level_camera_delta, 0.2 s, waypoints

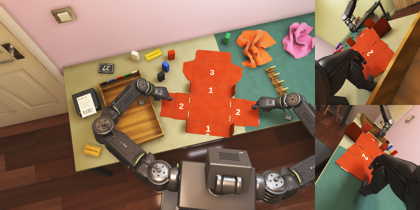R 462 1422 430, -14 99 2, -98 -14 16, 23, tips 13 15 90, 13 64 91, 5 37 62, -8 34 56, -18 33 50. L -30 1422 490, 14 99 -2, -99 14 8, 23, tips 13 -15 91, 13 -64 91, 5 -37 62, -8 -34 55, -18 -33 50. Base. Camera 1448, -4 95 31, 100 5 0

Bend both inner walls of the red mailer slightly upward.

R498519500499500496499t500500501i500500500m500500500r500500500l500500500 L500519502500501504500t500500501i500500500r500500500l500500500 B500500500
